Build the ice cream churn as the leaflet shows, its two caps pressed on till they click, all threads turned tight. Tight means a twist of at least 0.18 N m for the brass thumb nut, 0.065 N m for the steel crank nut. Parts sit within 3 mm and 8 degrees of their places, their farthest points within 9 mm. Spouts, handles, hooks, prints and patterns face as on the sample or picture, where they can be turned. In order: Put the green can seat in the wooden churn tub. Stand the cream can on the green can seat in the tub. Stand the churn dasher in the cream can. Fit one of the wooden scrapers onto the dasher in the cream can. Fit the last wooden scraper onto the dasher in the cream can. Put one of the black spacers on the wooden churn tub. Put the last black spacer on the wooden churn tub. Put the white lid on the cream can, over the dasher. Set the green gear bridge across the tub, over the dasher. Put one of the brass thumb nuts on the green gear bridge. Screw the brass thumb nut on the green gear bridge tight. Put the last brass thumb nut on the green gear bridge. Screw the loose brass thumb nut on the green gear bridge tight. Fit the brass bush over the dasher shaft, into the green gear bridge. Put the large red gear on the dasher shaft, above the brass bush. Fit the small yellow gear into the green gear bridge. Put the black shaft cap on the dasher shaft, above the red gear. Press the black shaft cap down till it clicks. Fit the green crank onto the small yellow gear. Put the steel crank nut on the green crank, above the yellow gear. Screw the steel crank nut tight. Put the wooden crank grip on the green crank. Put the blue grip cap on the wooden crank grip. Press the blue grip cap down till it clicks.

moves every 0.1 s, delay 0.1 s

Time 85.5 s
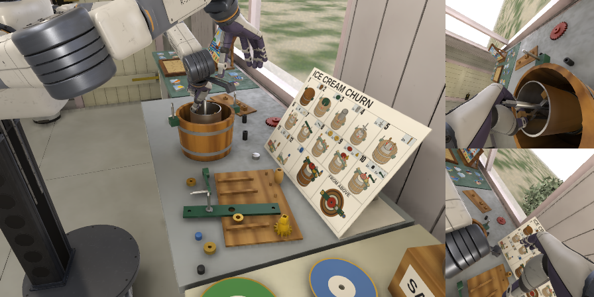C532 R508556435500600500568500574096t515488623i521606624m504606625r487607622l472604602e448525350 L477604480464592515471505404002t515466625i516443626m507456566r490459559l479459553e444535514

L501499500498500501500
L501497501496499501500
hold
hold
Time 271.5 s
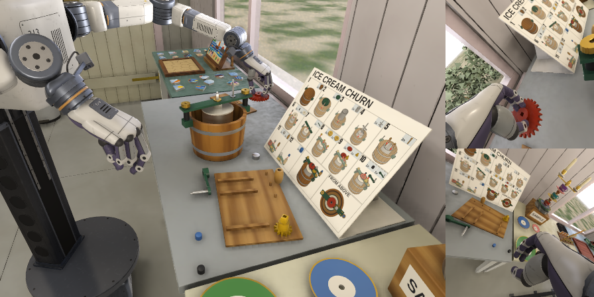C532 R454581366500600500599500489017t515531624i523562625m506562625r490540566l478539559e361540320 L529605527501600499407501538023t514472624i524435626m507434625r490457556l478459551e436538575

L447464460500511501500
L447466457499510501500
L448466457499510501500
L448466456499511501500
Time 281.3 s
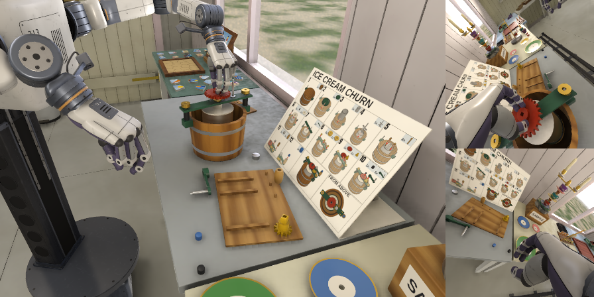C532 R454581366500600500599500489017t515531624i523562625m506562625r490540566l478539559e361540320 L495586478496600500459498591023t515472624i524435625m506434625r490457556l478459551e442531567

L500500501500494500500e498493501
L499500501500489500500
L499499500500487500500
L500499499500487500500
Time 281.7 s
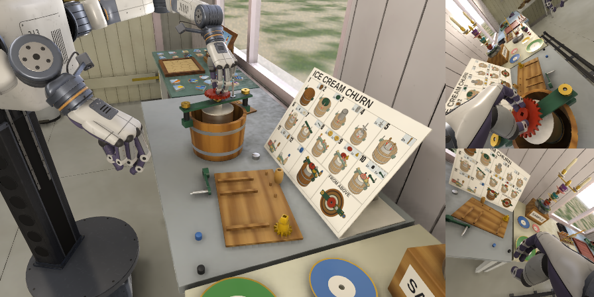C532 R454581366500600500599500489017t515531624i523562625m506562625r490540566l478539559e361540320 L495586478496600500450498587023t515472624i524435625m506434625r490457556l478459551e441529568

L500500499500487500500
L501500500500488500500
L501500501500487500500
L500500501500487500500
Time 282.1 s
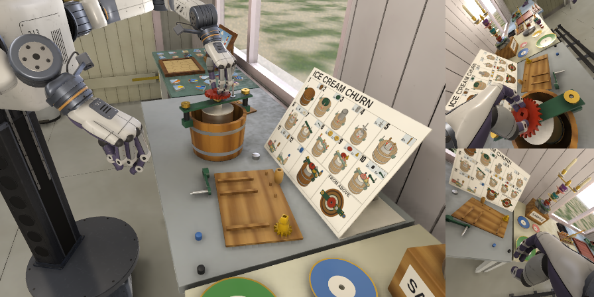C532 R454581366500600500599500489017t515531624i523562625m506562625r490540566l478539559e361540320 L495586478496600499438498578023t515472624i524435625m506434625r490457556l478459551e441527568

L500499500500488499500
L500499500500492499500
hold
L500500500
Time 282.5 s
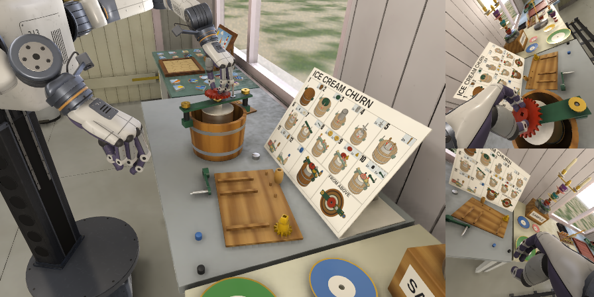C532 R454581366500600500599500489017t515531624i523562625m506562625r490540566l478539559e361540320 L495585478497600499428499569023t515472624i524435625m506434625r490457556l478459551e440526568

hold
hold
L500502499502500498500
L499505499503500497500
L499509499
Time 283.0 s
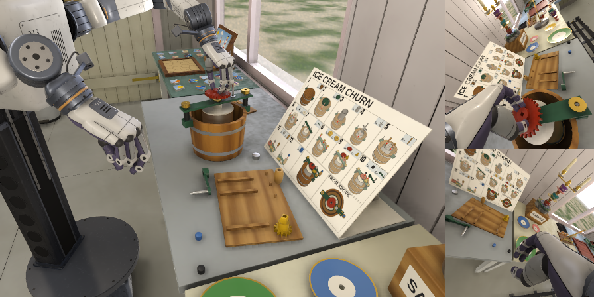C532 R454581366500600500599500489017t515531624i523562625m506562625r490540566l478539559e361540320 L495586478499600501428499569023t515472624i524435625m506434625r490457556l478459551e441526568

L500511500501498498500
L501509500500487499500
L501504500500475500500e505492491
L500501500500467500500
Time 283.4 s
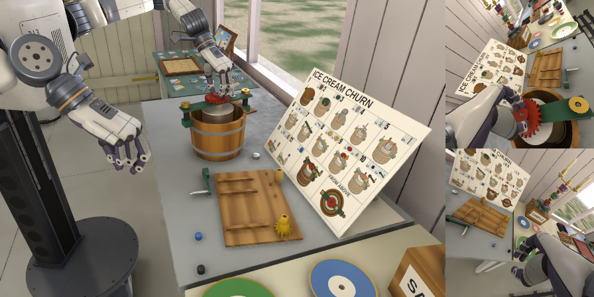C532 R454581366500600500599500489017t515531624i523562625m506562625r490540566l478539559e361540320 L495589478500600501421500562023t515473624i524435625m506434625r490457556l478459551e441526567

L501501500500464500500
L501501500500464500500
L501500500500467500500
hold
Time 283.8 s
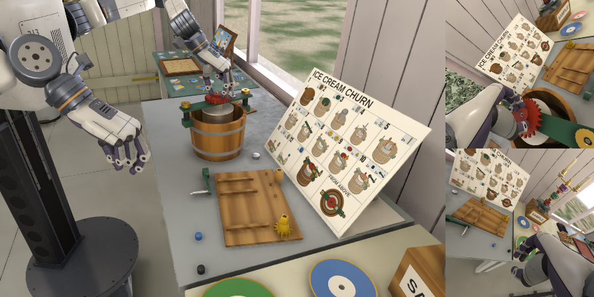C532 R453581366500600500599500489017t515531624i523562625m506562625r490540566l478539559e361540320 L495589478500600501402500521023t514473624i524435625m506434625r490457556l478459551e444524562

L501500500500494500500
L500500501500502500500
L500500501
hold
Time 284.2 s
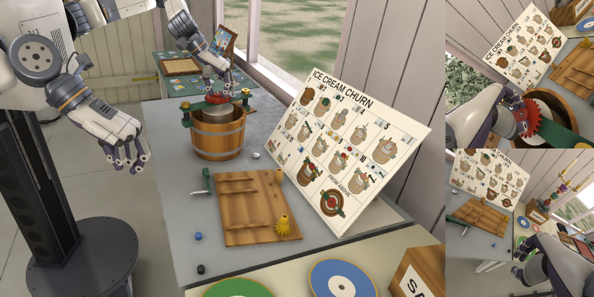C532 R454581366500600500599500489017t515531624i523562625m506562625r490540566l478539559e361540320 L495589478500600501401500511023t515473624i524435625m506434625r490457556l478459551e446523559

hold
L500501500t500494499i499504500m500502500
L500502500t501500500i500500501m500501500
L500504500t500502500i500498500m500498500
L500506500t500502500i500497500m500497500
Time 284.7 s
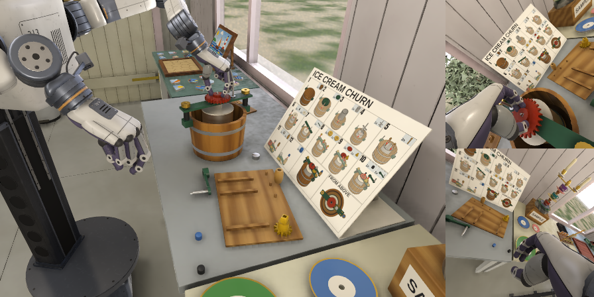C532 R453581366500600500599500489017t515531624i523562625m506562625r490540566l478539559e361540320 L495589478500600501401500512025t515474625i524435626m506434625r490457556l478459551e446523559

L500508500
L500509500501500501500i500498500m500499500
L500511501i500497500
L500512501t500501500e501500499
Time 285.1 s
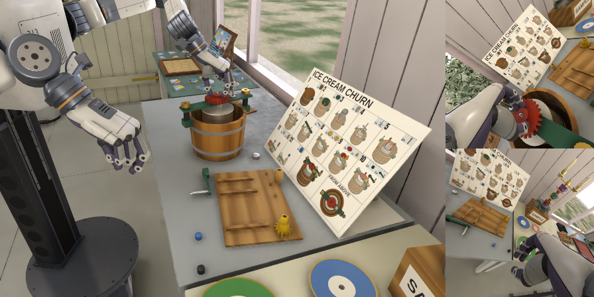C532 R453581366500600500599500489017t515531624i523562625m506562625r490540566l478539559e361540320 L495589477501600501401500512027t514475624i524434625m506432625r490457556l478459551e446524559

hold
L500512501i501496500
hold
Lt501502500i501496501
Lt501500500i500496501r500503510l501502508
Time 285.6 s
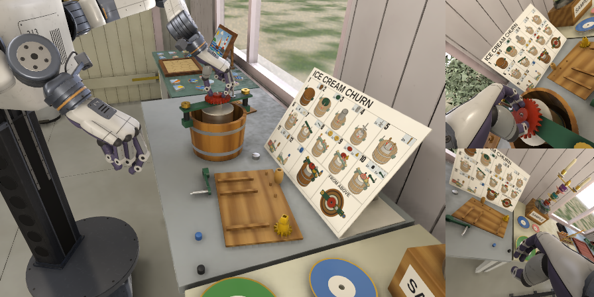C532 R453581366500600500599500489017t515531624i523562625m506562625r490540566l478539559e361540320 L495590477500600501401500512028t514475624i524432624m506432625r490457556l478459551e446523558

R508499501t500491500i500509500m500509500 L500508501t501501500
R517497503 L500501501t501501501m500498501
R531499505500501500500 L501491501t501503501m500497501
R543506507500502500500 L501479501500501501500r500500501l500500501
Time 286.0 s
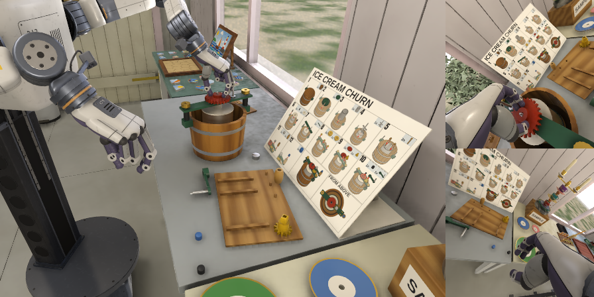C532 R457581366500600500599500489032t515524624i523570625m506570625r490540566l478539559e363540320 L495589477500600501401500512030t515475624i524430625m506431625r490460565l479461558e446523558

R553514509500502500500 L502467507499504500500
R559520510500502500500 L504460519500509500500
R564522511500502500500e558504519 L509463536500513500500e473493535
R566523512500502499500e558505523 L515473554499515500500e466502543
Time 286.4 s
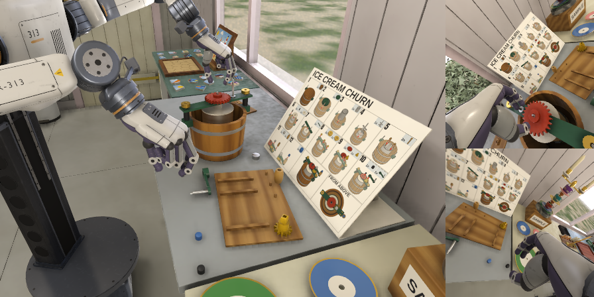C532 R480587370499600500599501486034t515522624i523571625m506571625r490540566l478539559e387541326 L496575484500600502402499521034t515478624i524429625m506429626r490460566l478461559e440519566

R567523511499503499500e556506527 L518486565499516500500e462513547
R566523511e554509531 L519496570499517500500e463520543
R566524511500502499500e553510536 L517505565500516500500e469520533
R566524511500502499500 L516514557500514500500e475519525
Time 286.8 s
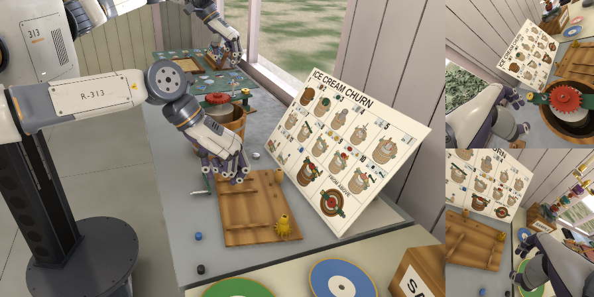C532 R502594373499600500599501484034t515522624i523571625m506571625r490540566l478539559e403543334 L502572505500600500408499539034t515478624i524429625m506429626r490460566l478461559e430523578

R566527510500503499500 L512521542500512499500e483516516
R563531509 L507525526500510499500
R554536508499502499500 L503521513500507500500
R541540506499502499500
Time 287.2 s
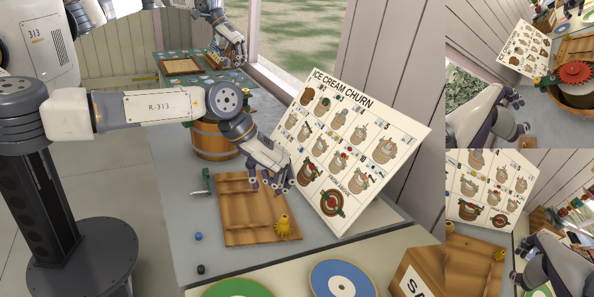C532 R526605377499600500598501481034t515522624i523571625m506571625r490540566l478539559e422548350 L506580520500600500415500552034t515478624i524429625m506429626r490460566l478461559e423529586

R527539504 L500503501
R514535501500502499500
R505524500
R501513499
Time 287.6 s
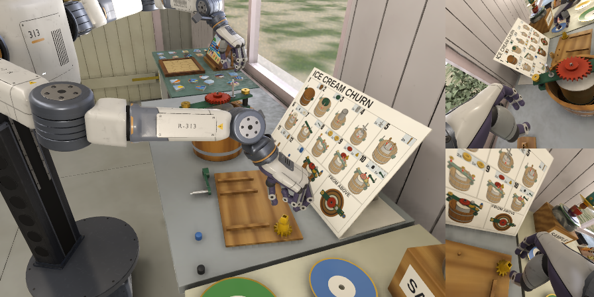C532 R535619379499600500598501478034t515522624i523571625m506571625r490540566l478539559e432557367 L507581521500600500416500554034t515478624i524429625m506429626r490460566l478461559e422530586

hold
hold
hold
R500506500
R501513501
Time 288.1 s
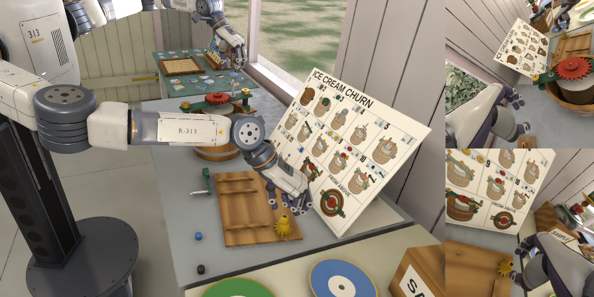C532 R536621379500600500598500478034t515522624i523571625m506571625r490540566l478539559e432558367 L507581521500600500416500554034t515478624i524429625m506429626r490460566l478461559e422530586

R500522501
R500525501500499500500t500505500i500495500m500496500
R500526500
R500523500t500505500i500495500m500496500
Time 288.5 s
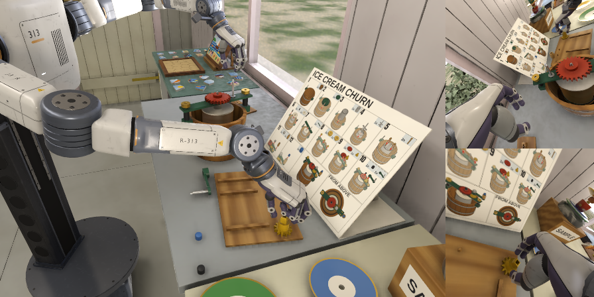C532 R536629379500600500598500479028t515526624i523568625m506568625r490540566l478539559e432562370 L507581521500600500416500554034t515478624i524429625m506429626r490460566l478461559e422530586

R500515501t500504500i500495500m500496500
Rt500504500i500495500m500496500
Rt500504500i500495500m501496500
Rt500501500i500499500m501500500
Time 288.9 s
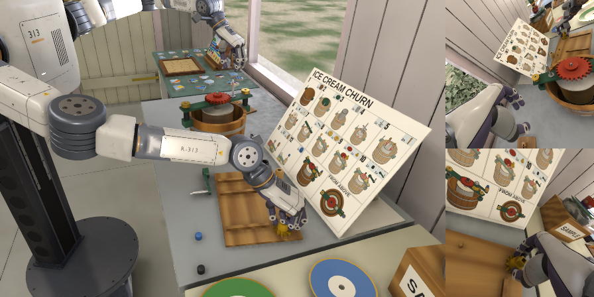C532 R536633379500600500598500479021t515528625i524563626m506565625r490540566l478539559e432564372 L507581521500600500416500554034t515478624i524429625m506429626r490460566l478461559e422530586

Rt500505498i500498499m500499499r500500499l501500499
R500495500t501510497i499496498m499497498r500500497l501500497
R500485500t501512497i499495498m499495498e500489493
R500471502500498500500t501510497r500500497l501500497e499483488
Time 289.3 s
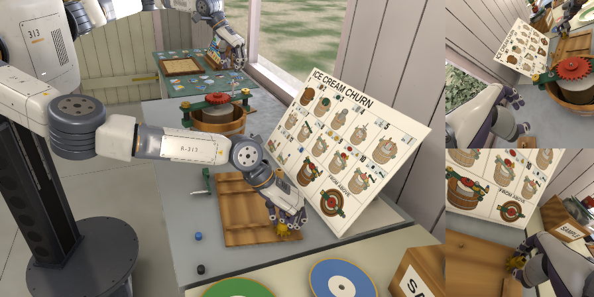C532 R536632379500600500598500479020t515530624i524563625m506565625r490540564l479540558e432564372 L507581521500600500416500554034t515478624i524429625m506429626r490460566l478461559e422530586

R499460505500494500500i499494499r500500497e497479484
R496452515500489500500l500500498e495477481
R493446527500486500500r500500497l500500498e495474482
R489446541500484500500e496475486
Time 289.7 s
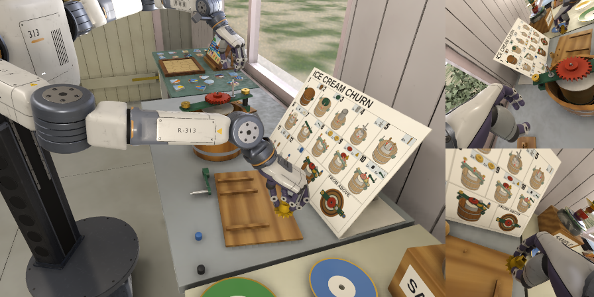C532 R534615384500600500600500490019t515530624i524563626m506564625r490540561l479540554e431555364 L507581521500600500416500554034t515478624i524429625m506429626r490460566l478461559e422530586

R486450551500484500500t501510498i499494498r500501497l500501498e498477492
R483457558500484500500e501481498
R482463563500484501500e505484506
R482467565500483501500r500501498l500501498e506485510
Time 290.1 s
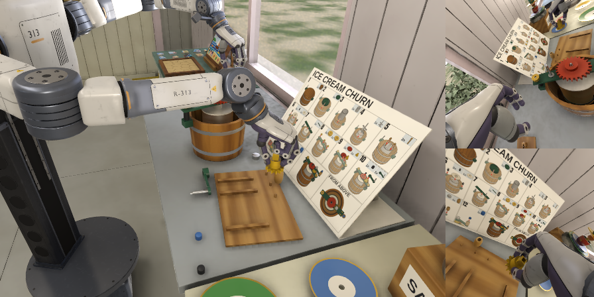C532 R529597405501600499599499511019t515530624i524563625m506564625r490541558l478541552e431547363 L506581521500600500416500554034t515478624i524429625m506429626r490460566l478461559e422530586

R483470566500483501500e509486516
R482471565500484500500e510486518
R482471567500484500500r500501499
R482471565500484500500 L500500500
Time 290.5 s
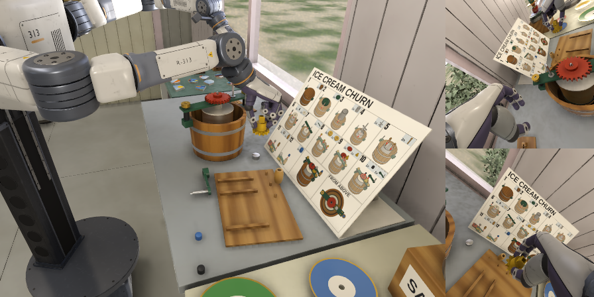C532 R523587426501600499595500530019t515530624i524563625m506564625r490542556l478541551e434543367 L507581521500600500416500554034t515478624i524429625m506429626r490460566l478461559e422530586

R482471565500483500500
R482471565500484500500
R482471566500484501500e511485537
R482471567501484501500e510484540
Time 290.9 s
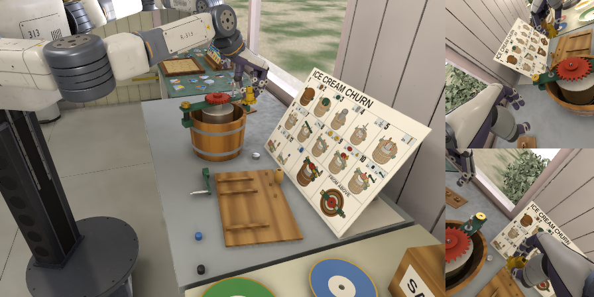C532 R515575454500600499586500552019t515530624i524563625m506564625r490542556l478541551e439537381 L507581521500600500416500554034t515478624i524429625m506429626r490460566l478461559e423530586

R482472566501483500500e508485541
R482479563500484500500e505490541
R484490558500486500500e505494542
R488505545500489500500e502495531
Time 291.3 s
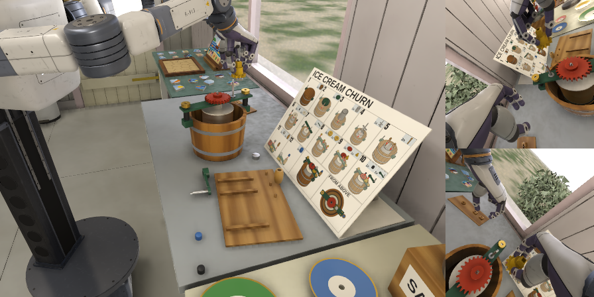C532 R509567478500600499573501568019t515530624i524563625m506564625r490542556l478541551e442533397 L507582521500600500416500554034t515478624i524429625m506429626r490460566l478461559e423530586

R493517526501492500500e502502516
R497519510e501506504
R499512501501498500500e502505501
R500504499
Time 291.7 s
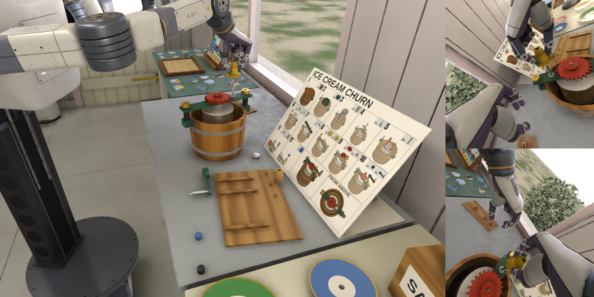C532 R507573485500600500568500574019t515530624i524563625m506564625r490542556l478541551e442534402 L507581521500600500416500554034t515478624i524429625m506429626r490460566l478461559e423530586

hold
hold
hold
hold
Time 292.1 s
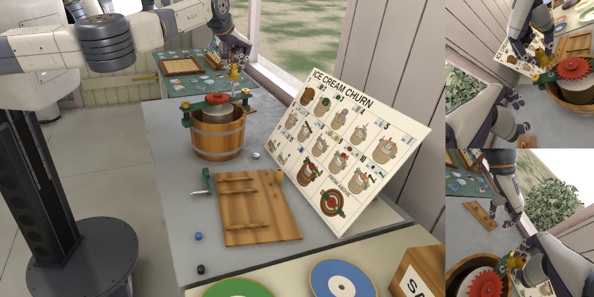C532 R507573485500600500567500574019t515530624i524563625m506564625r490542556l478541551e442534401 L507581521500600500416500554034t515478624i524429625m506429626r490460566l478461559e423530586

R500501500500500501500
R500502500501501502500
R500506500
R501509499
R500512499
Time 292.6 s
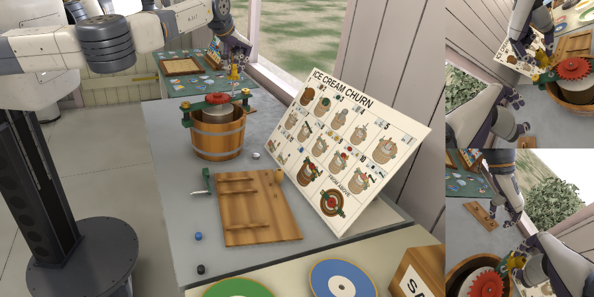C532 R507574485499600501568500573019t515530624i524563625m506564625r490542556l478541551e442535401 L507581521500600500416500554034t515478624i524429625m506429626r490460566l478461559e423530586

R500511500
R500508500
hold
hold
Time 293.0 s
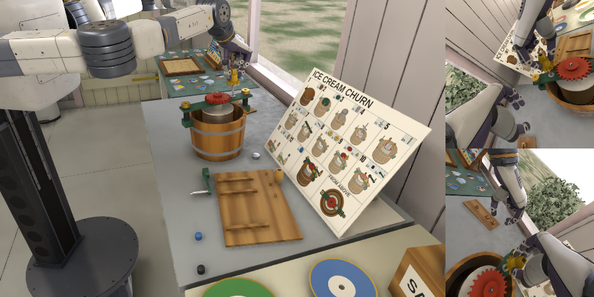C532 R507578485499600501568500573019t515530624i524563625m506564625r490542556l478541551e443537401 L507581521500600500416500554034t515478624i524429625m506429626r490460566l478461559e423530586

hold
R500503500
R500507500500500499500
R500517500
R500523500
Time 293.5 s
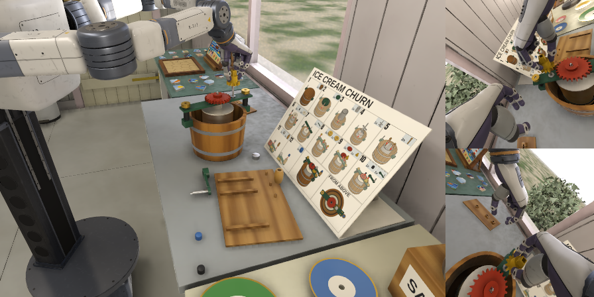C532 R507579485499600501568500573019t515530624i524563625m506564625r490542556l478541551e443538400 L507581521500600500416500554034t515478624i524429625m506429626r490460566l478461559e423530586

R500525500
R500520500
R500513500
hold
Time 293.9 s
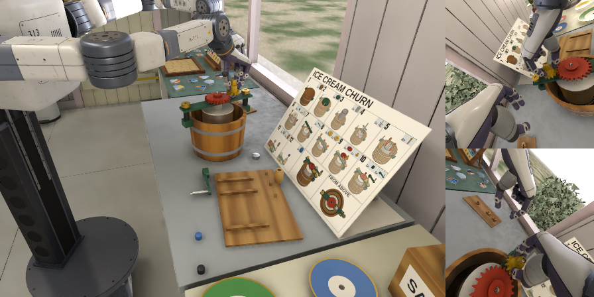C532 R507587485499600501568500573019t515530624i524563625m506564625r490542556l478541551e443542400 L507581521500600500416500554034t515478624i524429625m506429626r490460566l478461559e423530586

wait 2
Rt501505499i500497499m500498500
Rt500499500i500499500m500499500
Rt500498500i500502500m500502500
Rt500496500i500504500m500504500
Rt500496500i500505500m500505500
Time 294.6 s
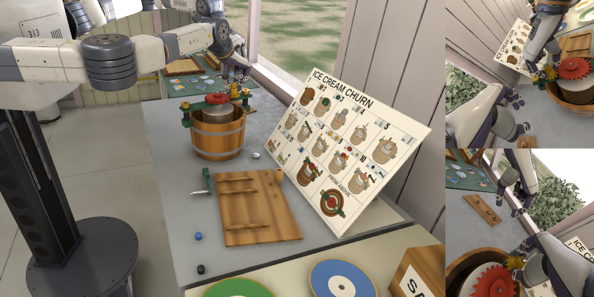C532 R507589485499600501568500573023t515527624i524564625m506565625r490542556l478541551e443543400 L507581521500600500416500554034t515478624i524429625m506429626r490460566l478461559e423530586

Rt500497500i500505500m500503500r500500501l500500501
Rr500500503l500499504
Rr500499504l501497504
R500493500r500498507l501498505
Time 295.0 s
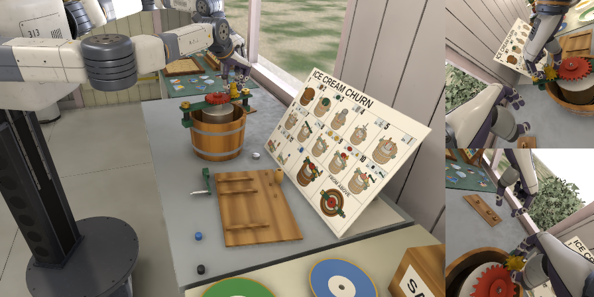C532 R507589485499600501568500573031t515524624i524570625m506569625r490542558l478541553e443543400 L507581521500600500416500554034t515478624i524429625m506429626r490460566l478461559e423530586

R500482500m501501500r500500504l500500503
R500467497r499500503l500500503e500479499
R499456492r500500502
R496460475t500503500i500499500m500499500r500499503l501500502
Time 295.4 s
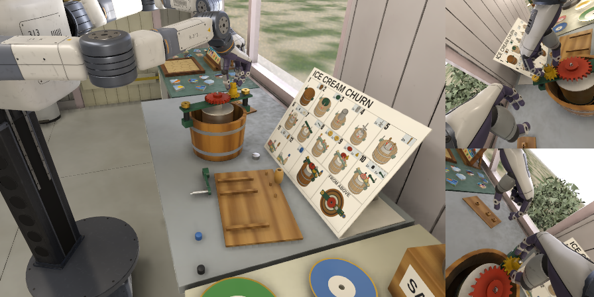C532 R507581484500600501568500573031t515524624i524570625m507570625r490541563l478539558e442537399 L507582521500600500416500554034t515478624i524429625m506429626r490460566l478461559e422531586

R493477454t501507499i500496499m500497499r500499501l501500500
R491499436500500500500t500502500i500499500m500499500r500500501l500500501
R491513429t500505499i500497500m500498500r500500499l500500499e483510433
R490520430501499499500t500499500i500501500m500500501r500500501l500500501e481513438
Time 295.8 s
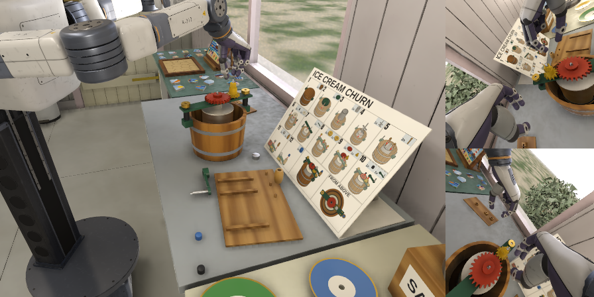C532 R504574467500600501568499573025t515528624i524568625m507568625r490540565l479539559e439536380 L507581521500600500416500554034t515478624i524429625m506429626r490460566l478461559e422531586

R490522432t500504499i500498499m500498499r500500499l501500500e477514442
R489522433t500497501i500500501m500499500r500500501l500500501e473516445
R490521432i500500501e470514449
R490522432500500500500
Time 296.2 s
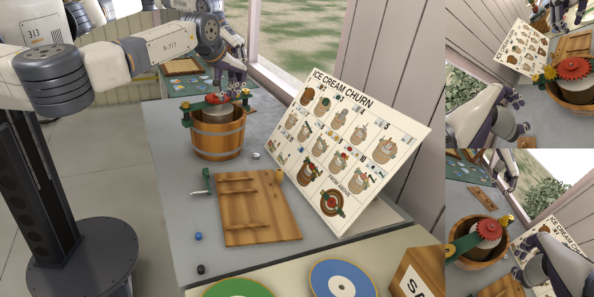C532 R501581444501600502568498574022t515530624i524567625m507567624r490540565l479539559e431540363 L507581521500600500416500554034t515478624i524429625m506429626r490460566l478461559e422530586

R491522430
R491521432501500500500
R490522431501500500500e463511464
R490522431
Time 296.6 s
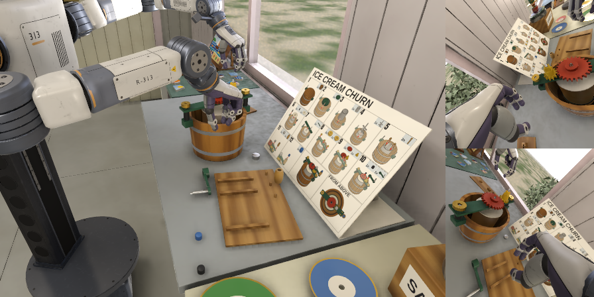C532 R497590415502600503568497574025t515527625i524567626m507567625r490540566l478539559e415548343 L507581521500600500416500554034t515478624i524429625m506429626r490460566l478461559e422531586

R490522431500500499500
R490523432
R490522431
R490523431501500500500
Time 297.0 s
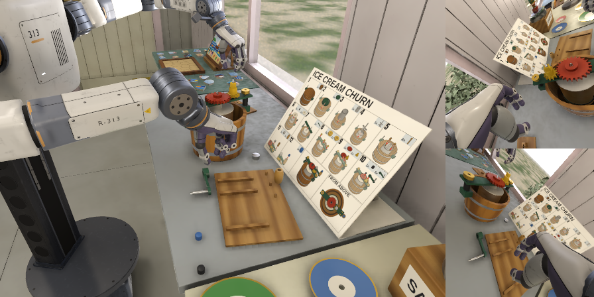C532 R493598389503600503568496574025t515527625i524567626m507567625r490540566l478539559e401552333 L507581521500600500416500554034t515478624i524429625m506429626r490460566l478461559e422530586

R491526432e474507487
R491531436
R492538440500500499500
R493544451
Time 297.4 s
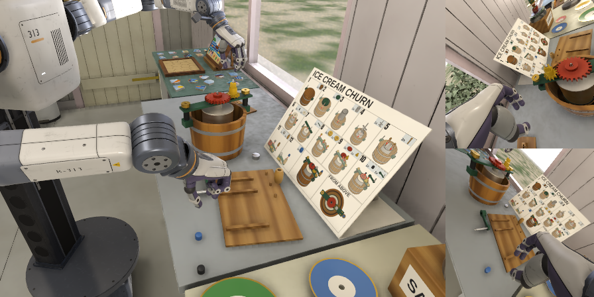C532 R489607367503600504568495573025t515527625i524567626m507567625r490540566l478539559e394554330 L507581521500600500416500554034t515478624i524429625m506429626r490460566l478461559e423530586

R495547464
R497544479
R498538490
R500525496
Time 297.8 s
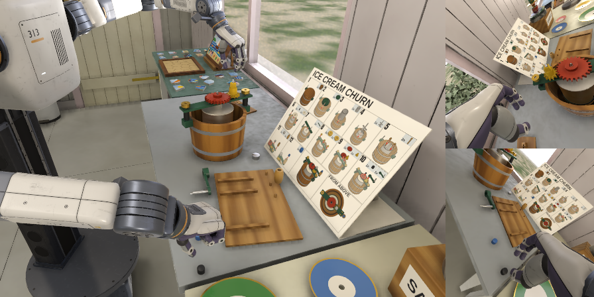C532 R487624352504600505568494574025t515527625i524567626m507567625r490540566l478539559e392561330 L507581521500600500416500554034t515478624i524429625m506429626r490460566l478461559e423530586

R500513500
Re501498500
hold
hold
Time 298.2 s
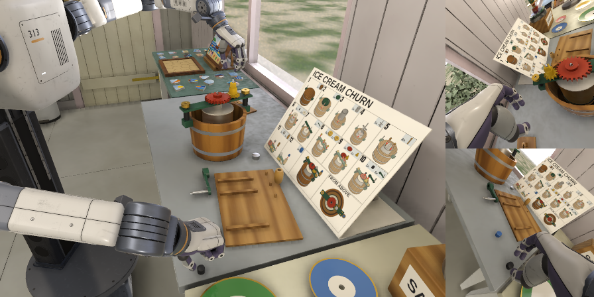C532 R487630351504600504567494574025t515527625i524567626m507567625r490540566l478539559e393563331 L507581521500600500416500554034t515478624i524429625m506429626r490460566l478461559e423530586

hold
R500504500
R500508501501499500500
R500514501
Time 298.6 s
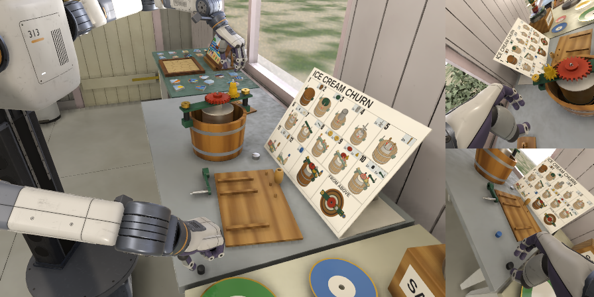C532 R487631351504600504568494574025t515527625i524567626m507567625r490540566l478539559e393564331 L507581521500600500416500554034t515478624i524429625m506429626r490460566l478461559e423530586

R501517500t500506500i500493500m500496501
R501517500
R500515500i500493500m500495500
R500509500t500505500i500493500m500494500
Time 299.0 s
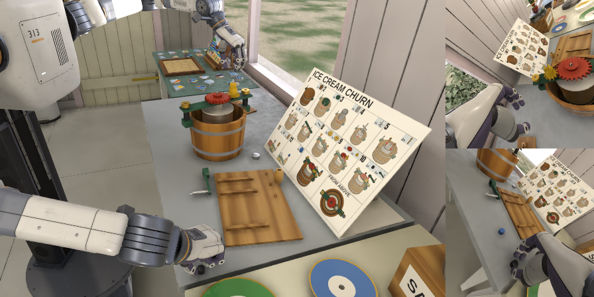C532 R487637351504600505567494574016t515532625i524561626m507563626r490540566l478539559e394567333 L507581521500600500416500554034t515478624i524429625m506429626r490460566l478461559e423530586

Rt500505500i500493500m500494500
Rt499500500i500498499m500494500
Rt500503499i499496499m500498499
Rt500508497i499494498m499497498r500500499l501500499
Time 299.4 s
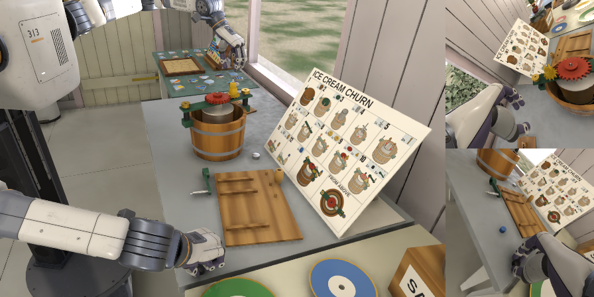C532 R487638351504600505567493574011t515532625i524557626m507558627r490540566l478539559e394567333 L506581521500600500416500554034t515478624i524429625m506429626r490460566l478461559e423530586

R499498500t501511497i498493498m499496498r500500497l501500497
R499489501m500496498
R500475504t501511497r500500497l501500497
R501463509500499500500t501510497r500500497l501501498
